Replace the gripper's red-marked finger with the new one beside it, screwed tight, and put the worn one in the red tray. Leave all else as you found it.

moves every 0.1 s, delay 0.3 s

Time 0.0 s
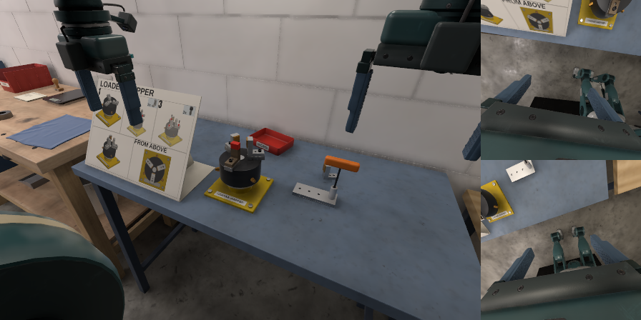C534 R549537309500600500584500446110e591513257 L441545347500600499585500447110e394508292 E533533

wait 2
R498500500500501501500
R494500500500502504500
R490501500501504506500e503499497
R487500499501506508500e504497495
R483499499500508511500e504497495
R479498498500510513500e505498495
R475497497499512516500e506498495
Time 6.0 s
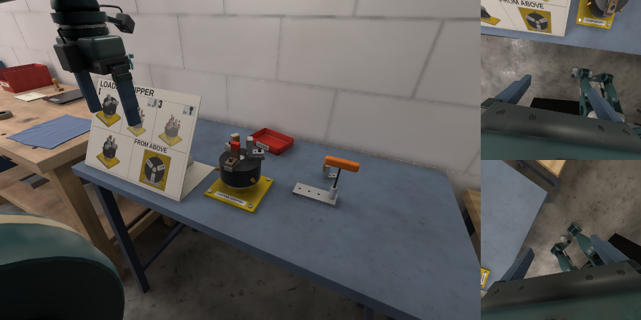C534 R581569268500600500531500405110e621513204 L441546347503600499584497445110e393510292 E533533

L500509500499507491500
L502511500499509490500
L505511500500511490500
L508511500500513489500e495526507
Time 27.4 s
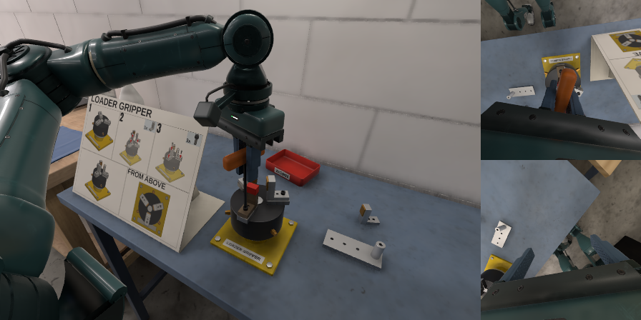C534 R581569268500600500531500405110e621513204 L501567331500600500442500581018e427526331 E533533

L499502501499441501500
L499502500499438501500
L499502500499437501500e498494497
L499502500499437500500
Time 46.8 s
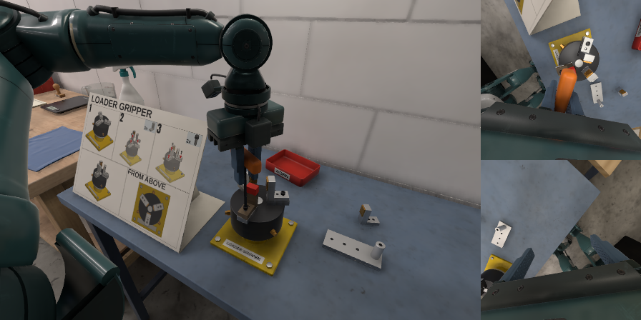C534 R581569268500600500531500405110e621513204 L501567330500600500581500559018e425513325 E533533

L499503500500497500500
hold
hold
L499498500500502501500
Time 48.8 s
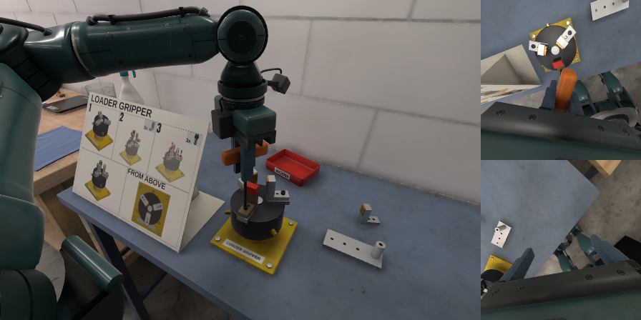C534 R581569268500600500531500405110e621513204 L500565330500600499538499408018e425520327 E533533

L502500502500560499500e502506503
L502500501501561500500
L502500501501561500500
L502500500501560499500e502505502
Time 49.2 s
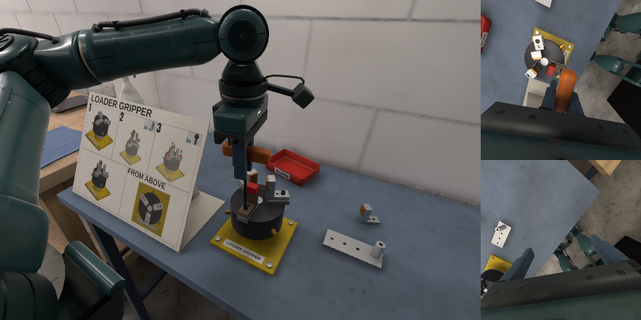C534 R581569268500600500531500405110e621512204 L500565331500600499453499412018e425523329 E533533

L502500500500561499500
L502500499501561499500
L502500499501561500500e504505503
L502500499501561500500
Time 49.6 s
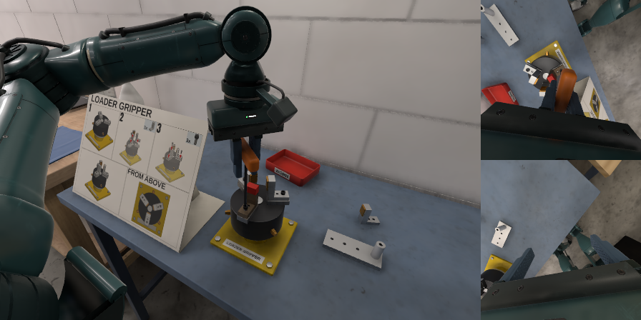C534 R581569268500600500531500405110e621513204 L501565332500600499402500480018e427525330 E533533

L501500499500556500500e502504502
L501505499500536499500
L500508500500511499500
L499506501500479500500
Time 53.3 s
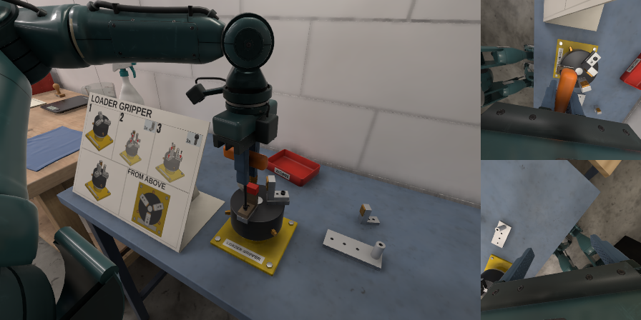C534 R581569268500600500531500405110e621513204 L501567330500600500556500583018e426512325 E533533

R500500500500500500460 L500476500
R500500500500500500460 L500475500
R500500500500500500467 L500479500
L500487500
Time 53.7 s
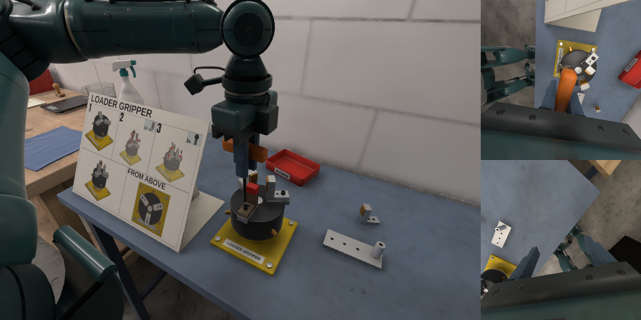C534 R581569268500600500531500405083e621513204 L501562330500600499556500583018e426511324 E533533

hold
hold
hold
E498500
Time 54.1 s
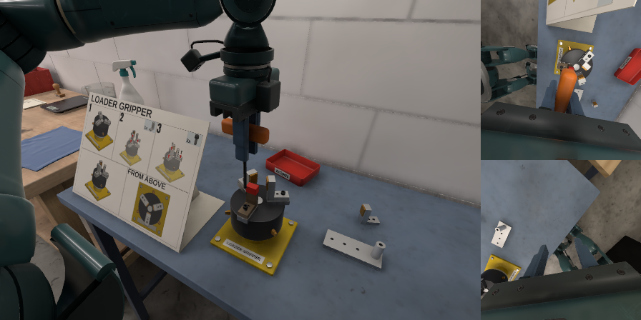C534 R581569268500600500531500405052e621513204 L501555330500600499556500583018e426509323 E533533

E482503
E452509
E417516
E389521
E376523
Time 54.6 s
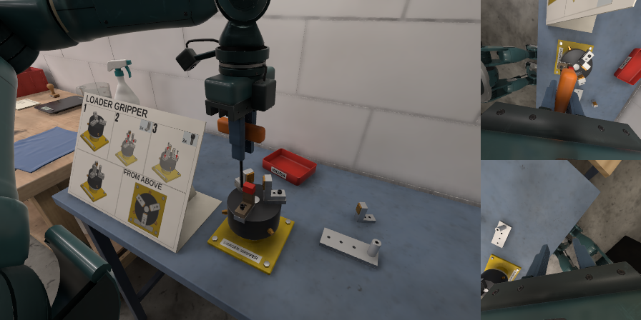C534 R581569269500600500533500405046e621513206 L500555330500600499555500584018e425509322 E532533

E382522
E406517
E443511
hold
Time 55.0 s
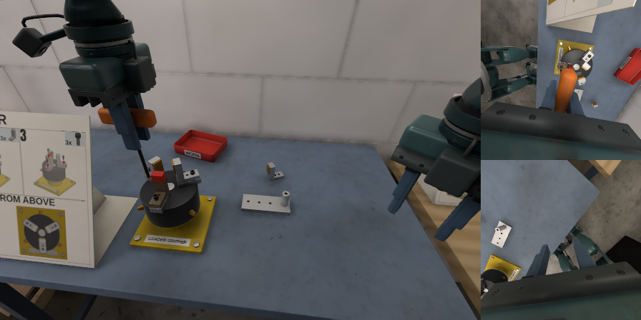C539 R553567301500600500571500430046e617510263 L453553319500600500512500599018e390507279 E505538

hold
hold
hold
hold
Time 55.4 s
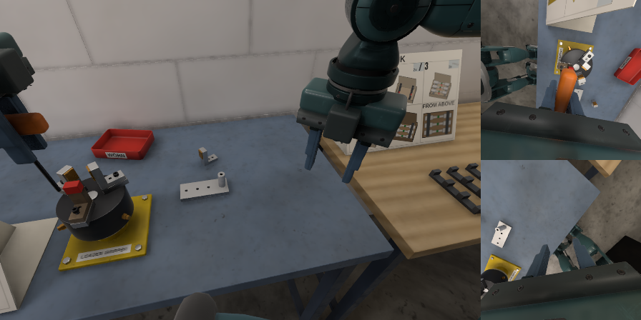C542 R532565312500600500587500450046e604509291 L431552305500600500486500599018e380505250 E491541

hold
B500500501
B501502507
B503505518
B505508531
B508511543
B510515553
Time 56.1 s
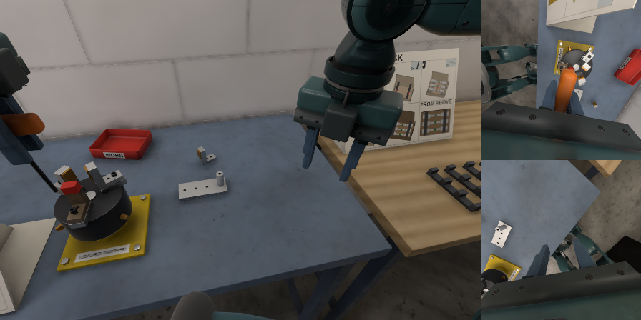C542 R531565313500600500587500451046e603509292 L430551304500600500485500599018e380505249 E490541

B511518563
B512520570
B513521576
B513522579
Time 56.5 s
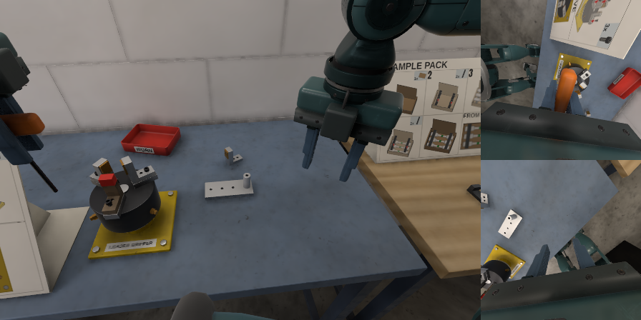C542 R531565313500600500587500451046e603509292 L430551304500600500485500599018e379505249 E490541

B513522580
B513522579
B513521577
B512520571
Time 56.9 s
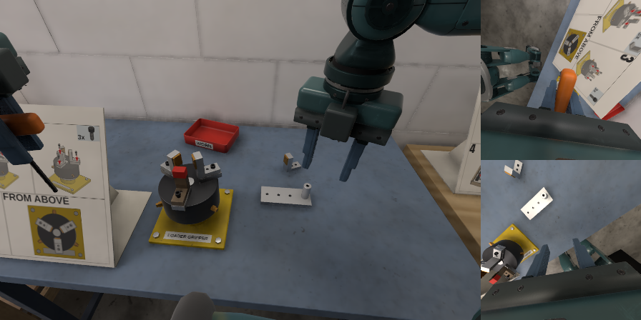C542 R531565313500600500587500451046e603509292 L430552304501600500485500599018e380505248 E490541

B511518565
B510516556
B508512546
B506509534
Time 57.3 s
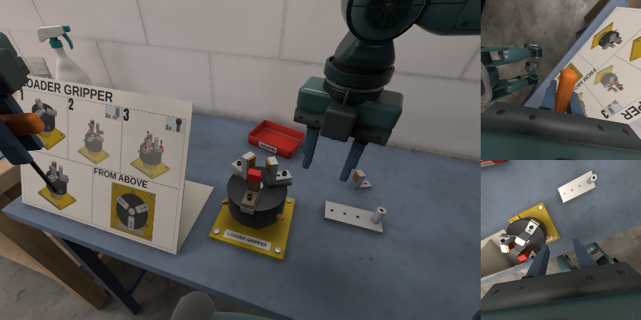C542 R531565313500600500587500451046e603509292 L430552304501600500485500599018e380505249 E490541

B504506523
hold
hold
hold
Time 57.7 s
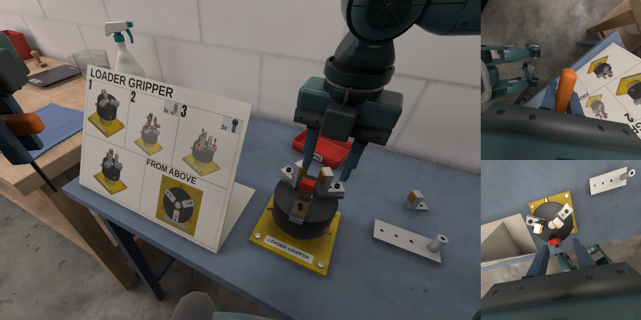C542 R532565313500600500587500451046e603509293 L430552304501600500485500599018e380505248 E490541

hold
hold
R499507500500500500488
R500514500
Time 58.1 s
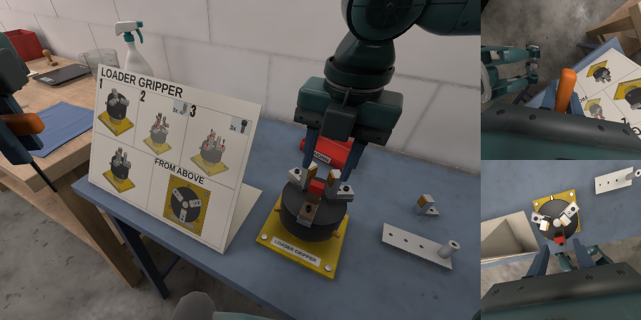C542 R531565313500600500587500451046e603509292 L430552304500600500485500599018e380505249 E490541

R500520500
R499521500500500501500
R498521500
R498521500499499501500
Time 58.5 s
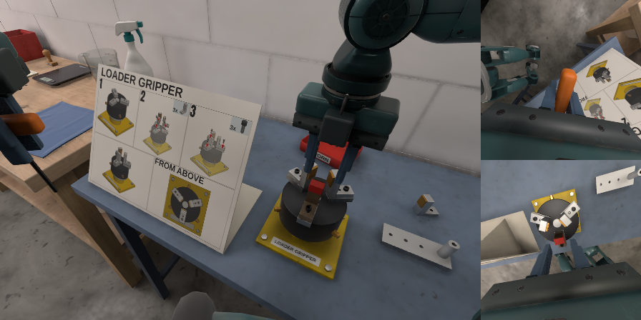C542 R531568313500600500587500451034e603510293 L430552304500600500485500599018e380505249 E490541

R499519500
R500515500
R500508500
hold
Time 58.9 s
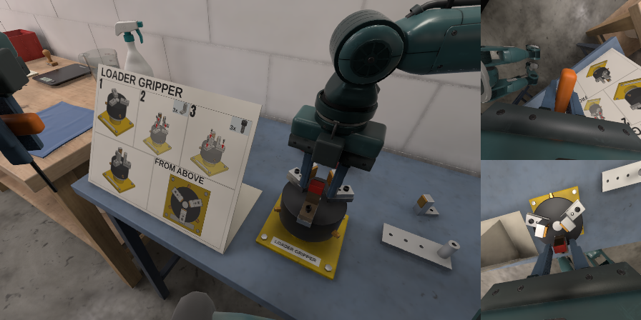C542 R531576313499600500587501451034e603514295 L430552304500600500485500599018e380505249 E490541

R500500500
R500500500500500500466
hold
hold
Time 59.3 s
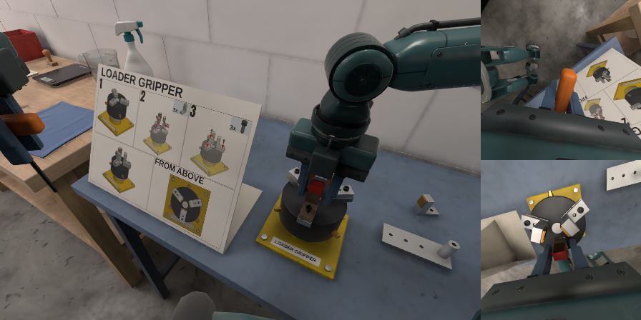C542 R531581313499600499588501452034e603516296 L430552304501600500485500599018e380505249 E490541

hold
hold
hold
R500496500
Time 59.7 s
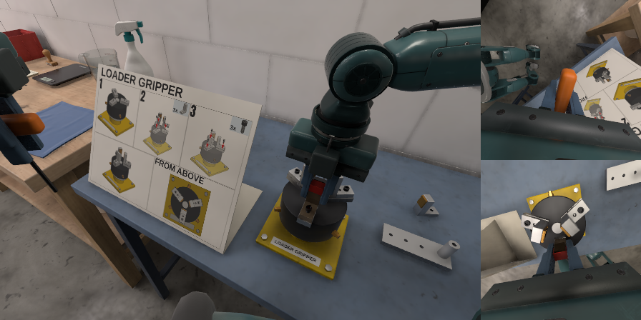C542 R531581313499600499588501452022e603516296 L430552304501600500485500599018e380505249 E490541

R500491500
R500484500e500491495
R500478499
R500473500
R501470502
R505472510
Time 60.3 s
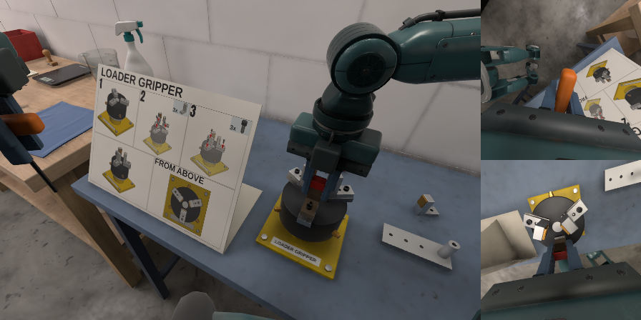C542 R531579313499600499588501452022e603514295 L430552304501600500485500599018e380505249 E490541

R511477519500499500500
R518488531500497500500
R524500541500496499500
R526510545500496499500e503509503
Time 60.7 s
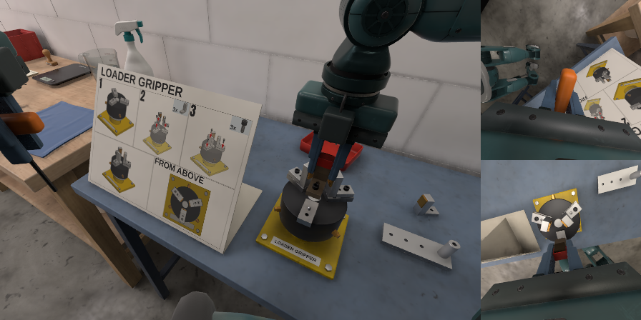C542 R531566314499600499588501452022e604510293 L430551304501600500485500599018e380505249 E490541

R525515545501497500500e502509504
R524520543501497500500e500511506
R525524542501496499500e498513508
R524526542501496499500e496513510
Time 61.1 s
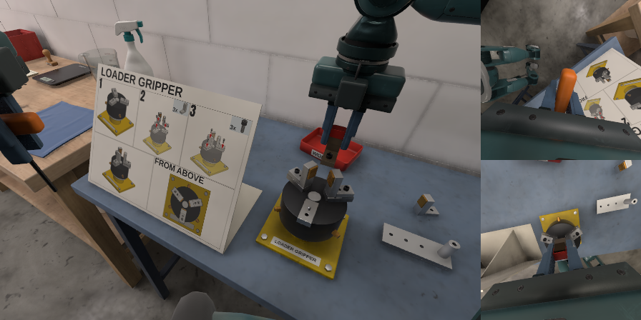C542 R540565330499600499590500456022e605513293 L430551304500600500485500599018e380505249 E490541

R523527541501497500500e494512511
R523528541501497500500
R522527541501496500500
R522527541501496499500
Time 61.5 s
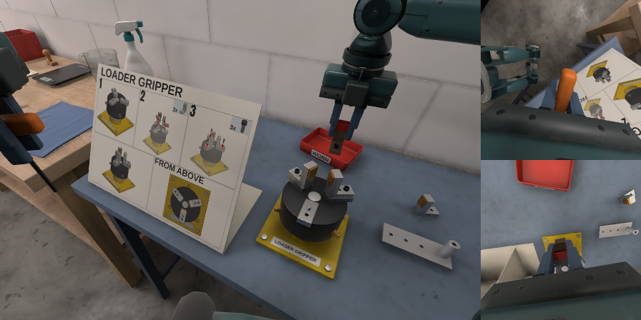C542 R551574348499600499592500461022e605518296 L430551304501600500485500599018e380505249 E490541

R522527541501497499500
R522526541501497500500
R521525538501497500500
R516520530501497500500
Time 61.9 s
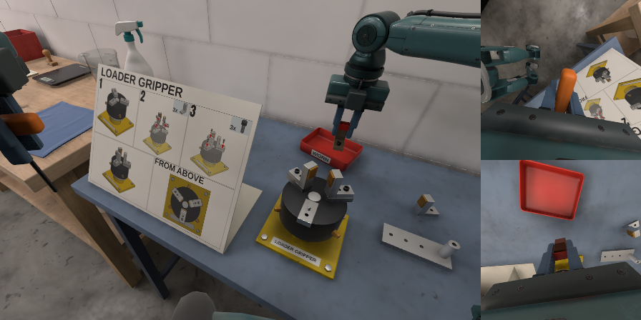C542 R560585365500600499594500465022e600524302 L430551304500600500485500599018e380505249 E490541

R511514522
R505507512
hold
hold
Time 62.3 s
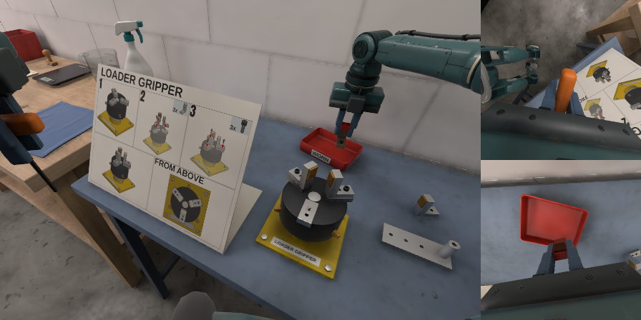C542 R568594378500600499595500468022e592531309 L430551304500600500485500599018e380505249 E490541

hold
hold
R500509500e498499501
R500518500e498505502
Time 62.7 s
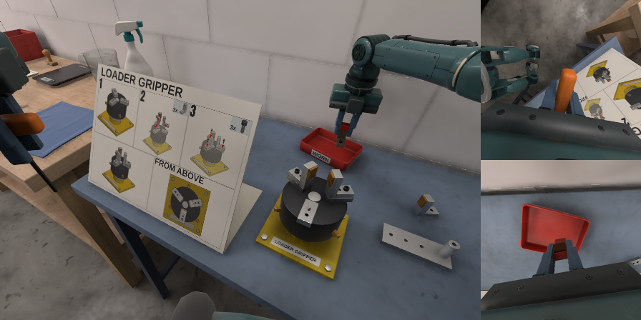C542 R570597383500600500595500470022e589533311 L430551304500600500485500599018e380505249 E490541

R500524500e498510503
R500526500
R499521500
R499514500
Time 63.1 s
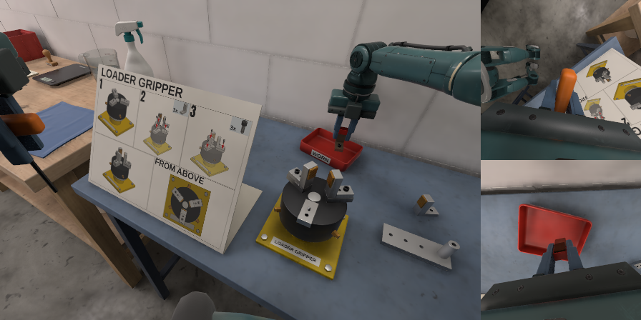C542 R570602383500600500595500469022e589534311 L430552304500600500485500599018e380505249 E490541

R500508500
R501506500
hold
R500501500
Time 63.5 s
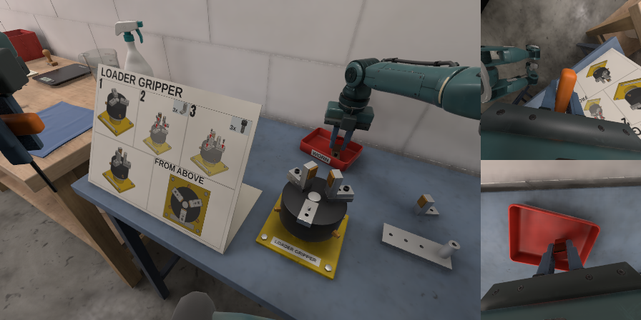C542 R570609383500600500595500469022e588538312 L430552304500600500485500599018e380505249 E490541

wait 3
R500501500500499500515
R500501500500499500508
R500500500500500500500
hold
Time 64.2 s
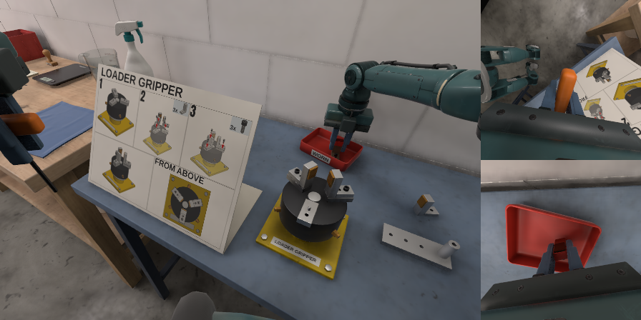C542 R570611383500600500595500469022e588539312 L430552304500600500485500599018e380505249 E490541

R498500496
R496501490
R495502486
R494502485
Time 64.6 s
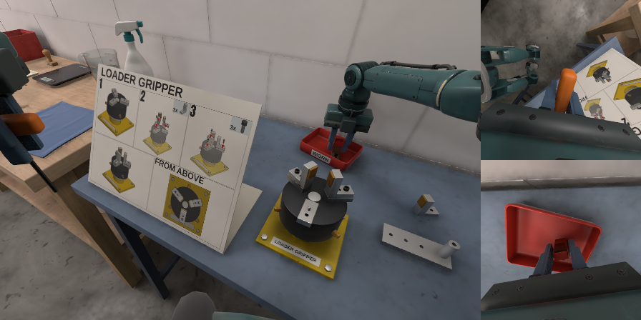C542 R570611383500600500595500470030e588539312 L430552304500600500485500599018e380505249 E490541

R495502488
hold
hold
R500500500
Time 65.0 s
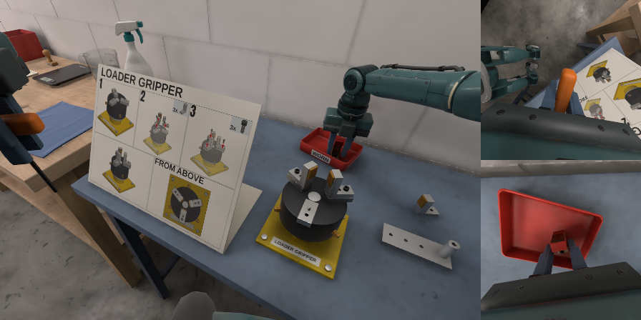C542 R568612378500600500595500470030e592538309 L430552304501600500485500599018e380505249 E490541

R499500499500500500470
hold
R500500500
hold
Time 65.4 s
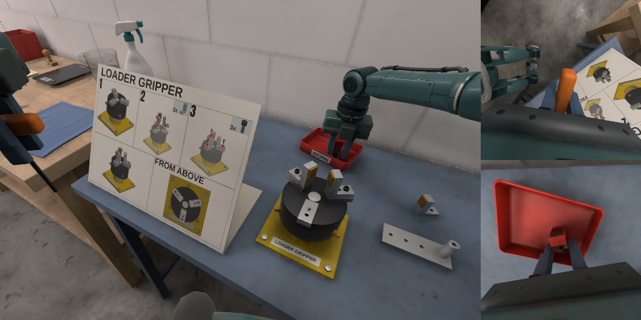C542 R568612376500600500595500470030e594537309 L430552304500600500485500599018e380505249 E490541

hold
hold
hold
hold
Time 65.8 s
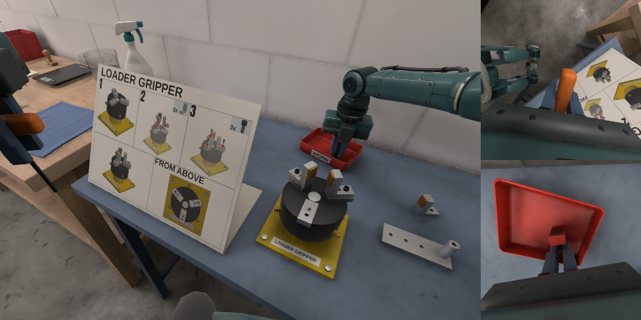C542 R568612376500600500595500470009e594537309 L430552304500600500485500599018e380505249 E490541

R500495500
R500489500
R500481500
R501477500
R501472500e500485499
R502470497499497500500
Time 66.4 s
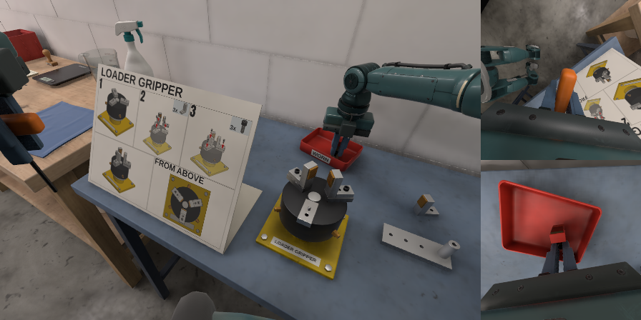C542 R568609376500600500595500470009e594537308 L430552304500600500485500599018e380505249 E490541

R509473489499488499500
R519481480500478500500
R528490471500468500500
R532497465499461500500
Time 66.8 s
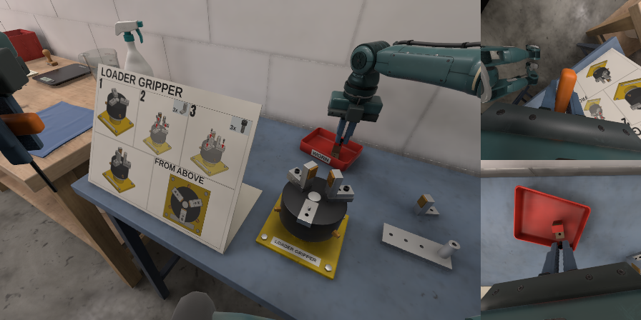C542 R568597375500600500596500473009e595531307 L430552304501600500485500599018e380505249 E490541

R534500462499457500500e536503465
R534501462499457500500
R535501462499457500500
R535501462499457500500
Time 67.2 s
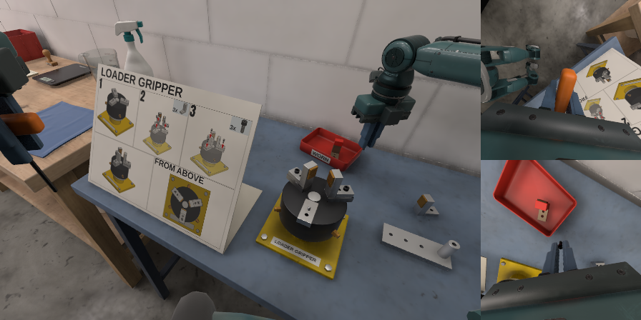C542 R578594365500600500599500514009e608530297 L430551304501600500485500599018e380505249 E490541

R535501462499457500500
R535501462499457499500
R534500463500458500500
R532502465499460500500
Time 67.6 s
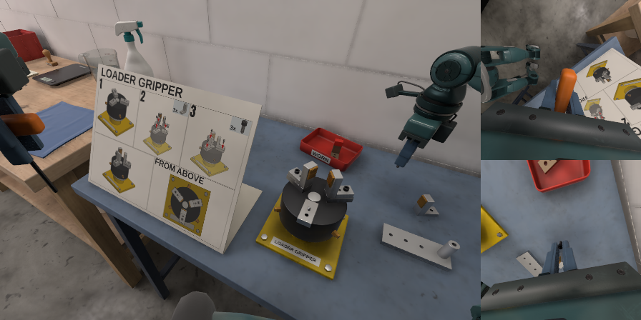C542 R594594347500600500566500575009e622534280 L430552304501600500485500599018e380505249 E490541

R522507475499472500500
R512512487499485499500
R504510496500494500500
R501505499500498500500
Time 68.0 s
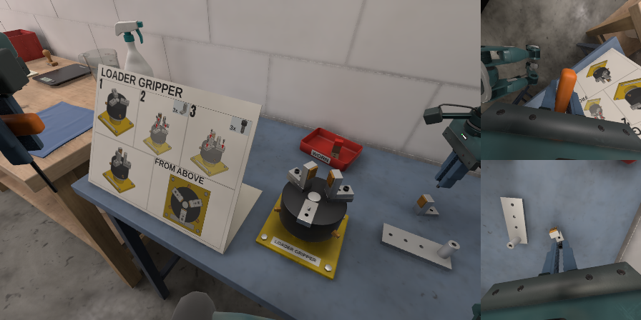C542 R608595332500600500515500599009e630541262 L430552305501600500485500599018e380505249 E490541

hold
hold
hold
R500506501
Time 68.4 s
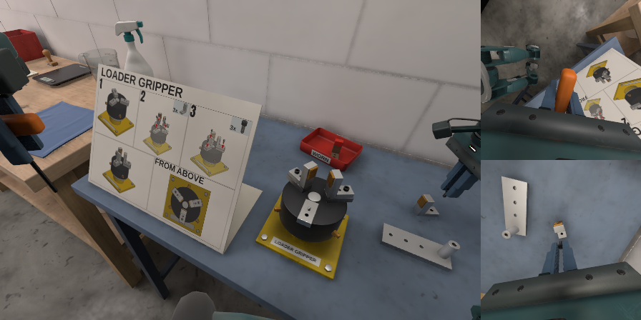C542 R610598330500600500506500600009e631543258 L430552304500600500485500599018e380505249 E490541

R501513501
R502518501
R501519501
R501517501
R501514500
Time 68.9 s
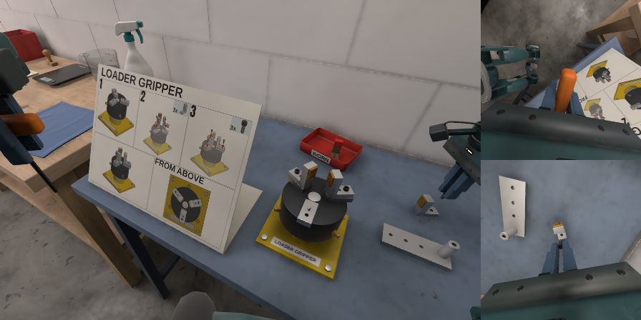C542 R610600330500600500506500600009e631543259 L430552304500600500485500599018e380505249 E490541

R500507500
R500503500
hold
hold
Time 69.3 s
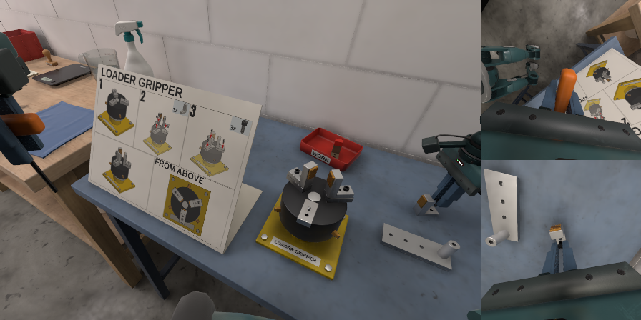C542 R611608330500600500506500600009e631543259 L430552304500600500485500599018e380505249 E490541

hold
R500501500500500501500
R500503500
R500505500
R500506500
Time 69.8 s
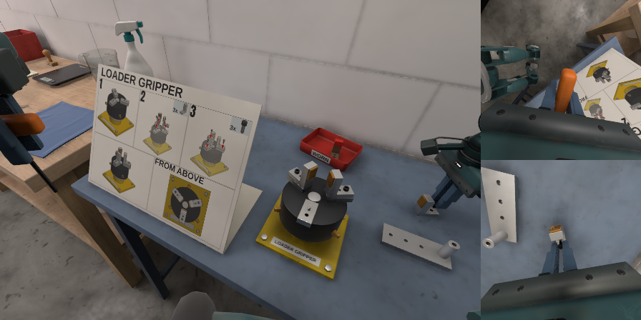C542 R611608330500600500506500600009e631544259 L430552304500600500485500599018e380505249 E490541

R500506500
R500505500
R500505500
R500506500
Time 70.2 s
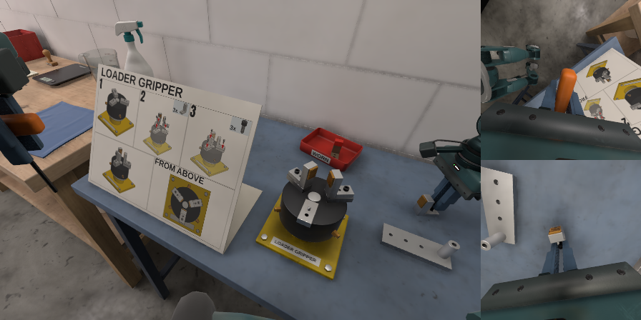C542 R611610330500600500506500600009e631544260 L430552304501600500485500599018e380505249 E490541

R500505500
hold
hold
hold
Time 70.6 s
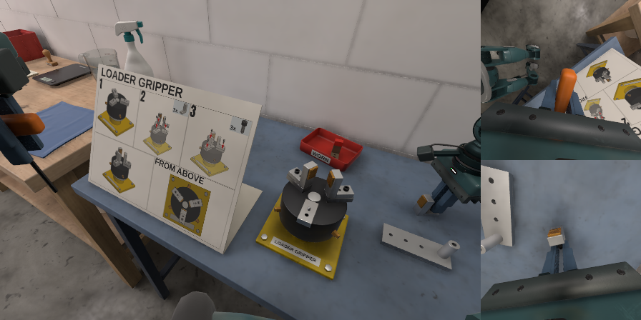C542 R611613330500600500507500600009e630544260 L430552304500600500485500599018e380505249 E490541

R500500500500500500524
hold
hold
hold
hold
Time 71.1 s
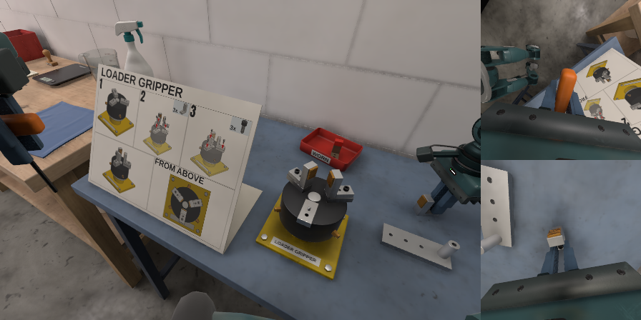C542 R611613330500600500507500600012e630544260 L430552304500600500485500599018e380505249 E490541

hold
R496499501
R489498501
R484498501
R484498501
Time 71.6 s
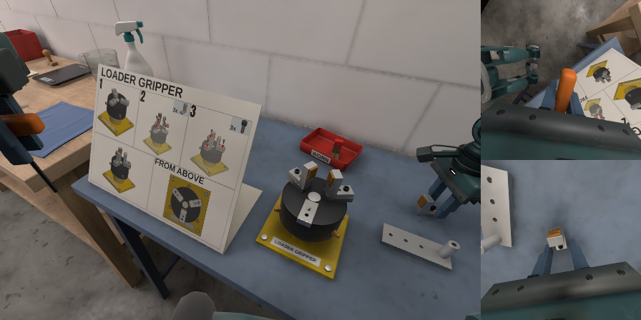C542 R611613330500600500507500600033e630544260 L430552304500600500485500599018e380505249 E490541

R488498501
R494499500
hold
hold
